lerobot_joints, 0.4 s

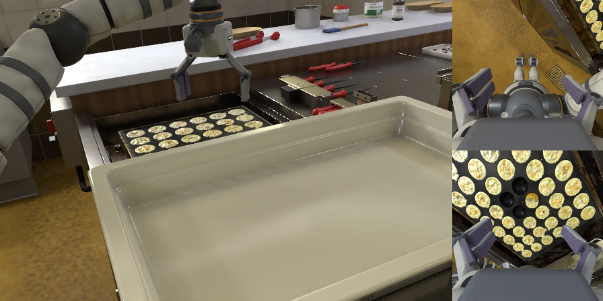R joints 143 -5 -80 50 63 -102 -48, 505 -391 132, 1 0 -100, 4 -100 0, 118. L joints 170 4 93 67 -37 -114 77, 281 -13 293, 0 0 -100, 0 -100 0, 120. Torso joints 369. Camera -220 -730 394, 83 37 -43, 37 -92 -7
{"right_j1.pos": 142.8, "right_j2.pos": -5.0, "right_j3.pos": -80.0, "right_j4.pos": 50.4, "right_j5.pos": 63.5, "right_j6.pos": -102.4, "right_j7.pos": -48.1, "right_grip.pos": 99, "left_j1.pos": 169.6, "left_j2.pos": 4.3, "left_j3.pos": 93.0, "left_j4.pos": 67.4, "left_j5.pos": -37.5, "left_j6.pos": -113.7, "left_j7.pos": 76.6, "left_grip.pos": 100, "t1.pos": 369.4}

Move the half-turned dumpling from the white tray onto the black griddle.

{"right_j1.pos": 143.6, "right_j2.pos": -5.1, "right_j3.pos": -80.1, "right_j4.pos": 50.4, "right_j5.pos": 62.6, "right_j6.pos": -103.6, "right_j7.pos": -48.3, "right_grip.pos": 100, "left_j1.pos": 169.7, "left_j2.pos": 4.4, "left_j3.pos": 93.0, "left_j4.pos": 67.5, "left_j5.pos": -37.5, "left_j6.pos": -113.6, "left_j7.pos": 76.6, "left_grip.pos": 100, "t1.pos": 369.4}
